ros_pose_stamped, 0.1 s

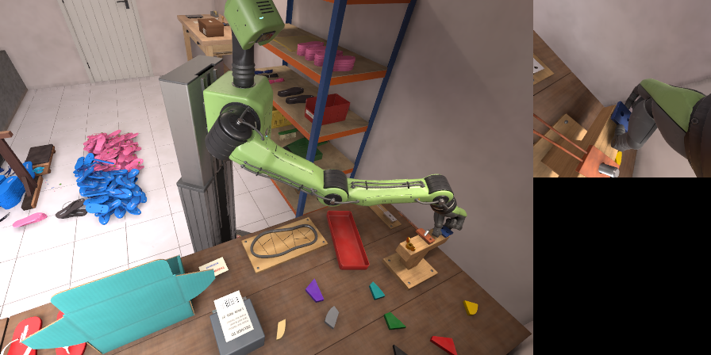R 757 -34 157, 23 -29 -93, 72 69 -3, 20, tips 17 22 106, 17 70 108, 6 45 63, -10 43 56. Base. Camera 321 -706 831, -19 73 -66, 96 29 4
pose: {position: {x: 0.7565, y: -0.0344, z: 0.1571}, orientation: {x: 0.382, y: 0.905, z: -0.089, w: 0.167}}
gripper: {position: 0.0203}
thumb: {thumb_x: 0.0168, thumb_y: 0.0223, thumb_z: 0.1065}
index: {index_x: 0.0168, index_y: 0.0702, index_z: 0.1075}
middle: {middle_x: 0.0065, middle_y: 0.0451, middle_z: 0.0628}
ring: {ring_x: -0.0101, ring_y: 0.0427, ring_z: 0.0559}
base: {forward: 0.0000, left: 0.0000, turn_left: 0.000}

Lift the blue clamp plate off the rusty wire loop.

pose: {position: {x: 0.7566, y: -0.0345, z: 0.1561}, orientation: {x: 0.382, y: 0.905, z: -0.090, w: 0.167}}
gripper: {position: 0.0053}
thumb: {thumb_x: 0.0174, thumb_y: 0.0299, thumb_z: 0.1044}
index: {index_x: 0.0180, index_y: 0.0626, index_z: 0.1049}
middle: {middle_x: 0.0065, middle_y: 0.0446, middle_z: 0.0635}
ring: {ring_x: -0.0100, ring_y: 0.0422, ring_z: 0.0560}
base: {forward: 0.0000, left: 0.0000, turn_left: 0.001}
